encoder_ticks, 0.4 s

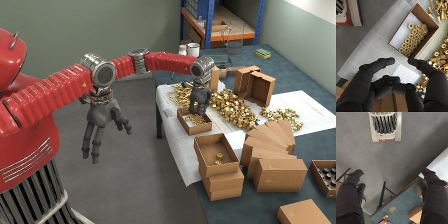R joints 133 2 -91 77 122 -97 -13, 464 85 307, 0 0 -100, 0 100 0, 126, tips 18 -74 147, 18 74 147, -18 74 147, -18 -74 147. L joints 108 71 -85 81 -96 105 96, 524 565 147, -4 11 -99, 6 99 11, 27, tips 18 41 143, 18 -1 142, -18 10 125, -18 -19 97. Torso joints 278. Camera 964 -361 871, -45 69 -58, 84 54 0
3566,2068,1015,2920,3438,939,1898,126,18,-74,147,18,74,147,-18,74,147,-18,-74,147,3274,2851,1081,2966,960,3245,3135,27,18,41,143,18,-1,142,-18,10,125,-18,-19,97,278

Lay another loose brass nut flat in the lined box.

3566,2068,1015,2920,3438,939,1898,126,18,-74,147,18,74,147,-18,74,147,-18,-74,147,3280,2790,1093,2932,970,3258,2962,27,18,42,143,18,-2,142,-18,18,117,-18,-22,98,278
